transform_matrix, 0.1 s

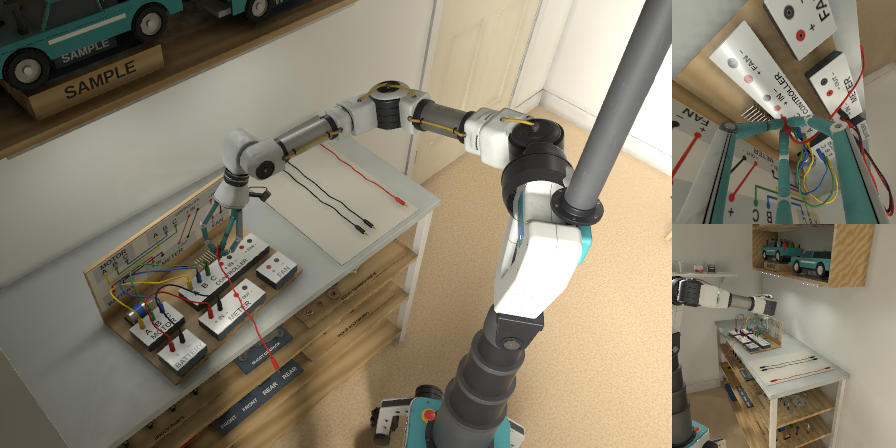R 707 -131 903, 18 30 -94, 7 95 32, 6, tips 0 -6 199, 10 6 199, -9 5 199. Base. Camera 284 821 2107, 9 -67 -73, -98 -19 4
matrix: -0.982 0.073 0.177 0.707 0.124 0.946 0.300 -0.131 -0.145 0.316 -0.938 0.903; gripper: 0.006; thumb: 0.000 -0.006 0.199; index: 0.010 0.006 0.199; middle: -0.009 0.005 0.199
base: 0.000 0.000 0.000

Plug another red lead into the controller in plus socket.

matrix: -0.980 0.075 0.185 0.711 0.129 0.946 0.297 -0.135 -0.152 0.315 -0.937 0.895; gripper: 0.000; thumb: 0.001 -0.003 0.198; index: -0.006 0.000 0.192; middle: 0.003 0.003 0.195
